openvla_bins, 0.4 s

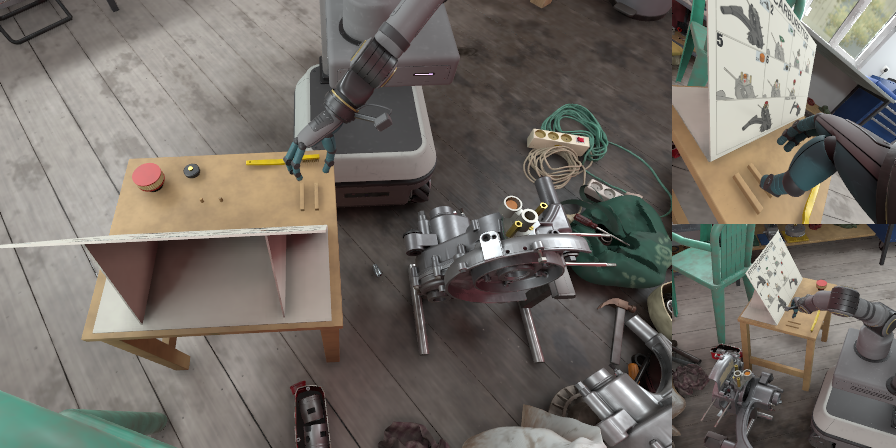R -45 -101 725, -8 71 70, -92 22 -33, 43, tips 13 12 104, 20 67 105, 5 68 105. Base. Camera 1099, -1 -48 -88

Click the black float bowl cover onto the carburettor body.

57 116 137 137 141 153 136 128 128 128 128 128 128 128 128 128 128 128 128
